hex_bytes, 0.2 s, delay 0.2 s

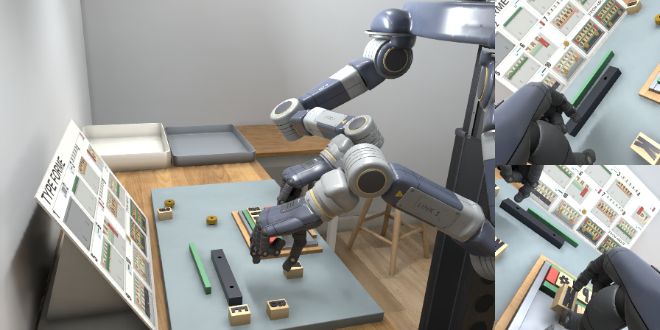R 104 437 873, -26 96 -7, -93 -27 -25, 16, tips 15 25 124, 16 67 126, 7 45 63, -10 43 56, -22 42 51. L 55 432 685, -13 99 3, 98 14 -17, 24, tips 15 -20 124, 15 -74 126, 7 -44 74, -10 -40 66, -22 -39 59. Base. Camera 518, 1 35 94, 100 -3 0

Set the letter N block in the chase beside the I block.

7EB7E9874800800800FEA80D806800800800800800800800800800800800800800800800800800800800BF6800800800800800800800800800800800800800800800800800800
